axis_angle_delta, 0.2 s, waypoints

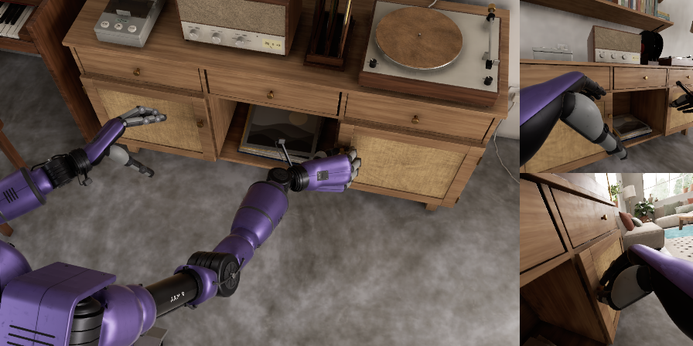R 1049 -777 439, 80 -15 -58, -1 -97 24, 15, tips 27 57 217, 36 103 219, 7 95 219, -22 94 213, -48 97 191. L 861 -129 545, 36 -71 -60, -85 2 -53, 168, tips 26 19 216, 37 -183 218, 7 -183 219, -22 -184 212, -49 -181 180. Camera -114 -808 2130, 51 15 -85, 24 -97 -3

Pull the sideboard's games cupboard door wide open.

right position: -0.3 0.1 0.0; rotation: -0.05 -0.69 0.73 0.4; gripper: 0.0; thumb: 0.3 3.2 -1.0; index: -0.1 -1.6 -0.5; middle: 0.1 -0.8 -0.4; ring: 0.0 -0.1 0.0; little: 0.0 0.1 0.0
left position: 0.0 0.0 0.0; rotation: -0.63 0.61 0.49 0.7; thumb: 0.0 0.0 0.0; index: 0.0 0.0 0.0; middle: 0.0 0.0 0.0; ring: 0.0 0.0 0.0; little: 0.0 0.0 0.0
